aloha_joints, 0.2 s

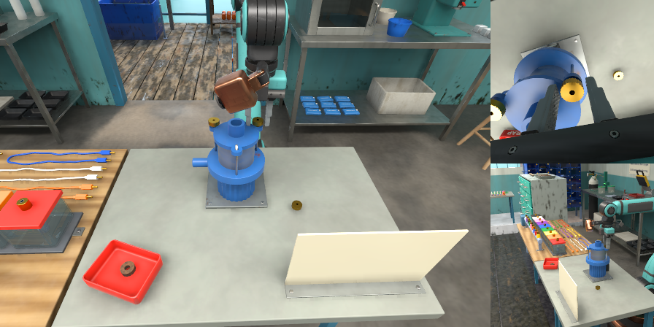R joints -1 -29 120 0 90 4, 357 2 219, 0 0 -100, 6 100 0, 35. Camera 927 -60 582, -75 4 -66, 4 100 2
[-0.009, -0.512, 2.089, -0.001, 1.568, 0.071, 0.32]

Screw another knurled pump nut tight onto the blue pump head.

[-0.009, -0.513, 2.091, -0.003, 1.566, -0.593, 0.32]
